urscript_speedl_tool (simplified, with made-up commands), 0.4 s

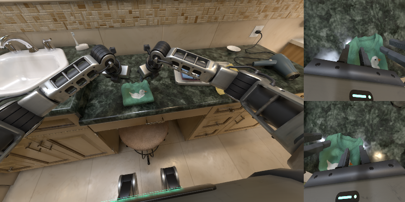R -39 357 462, -34 85 40, 77 1 64, 29. L -145 358 445, 9 87 49, 99 -2 -15, 30. Base. Head -8 50. Camera 430, 0 77 64, 100 0 0

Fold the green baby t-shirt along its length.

right: speedl(in_tool([-0.017, -0.006, 0.022, 0.00, 0.00, -0.06]), a=5)
right: rq_move(187)
left: speedl(in_tool([-0.013, 0.005, 0.020, 0.01, 0.01, 0.05]), a=5)
left: rq_move(185)
set_base([0.000, 0.000, 0.000])
set_head([0.00, 0.00])
